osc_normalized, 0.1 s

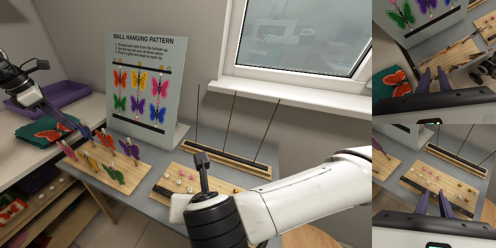R 366 39 827, 53 11 -84, 20 -98 0, 30. L 472 555 909, 27 -16 -95, -51 -86 0, 23. Base. Camera 154 23 1248, 77 21 -60, 26 -96 0

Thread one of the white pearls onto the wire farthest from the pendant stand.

[0.006, 0.001, 0.000, 0.000, 0.000, 0.000, 0.53, 0.000, 0.000, 0.000, 0.000, 0.000, 0.000, 0.64, 0.000, 0.000, 0.000]
